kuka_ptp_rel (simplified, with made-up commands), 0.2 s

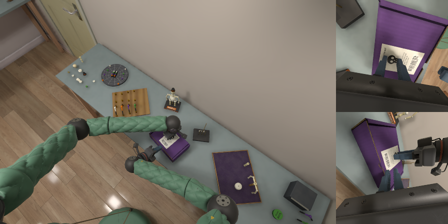R joints 65 11 -116 102 4 -97 32, 667 103 119, 85 -16 -50, 49 -10 86, 10. L joints 44 27 -63 86 50 -89 -51, 784 96 89, 0 0 -100, -98 18 0, 28. Torso joints 930. Base. Camera 442 -145 1266, 35 28 -89, 62 -79 0

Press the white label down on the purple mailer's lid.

R: PTP_REL {A1 1.21, A2 3.65, A3 -0.71, A4 5.53, A5 -0.68, A6 -1.75, A7 0.37}
L: PTP_REL {A1 -0.53, A2 1.30, A3 0.19, A4 3.19, A5 0.12, A6 -1.10, A7 1.42}
SET_torso({t1 -1.2})
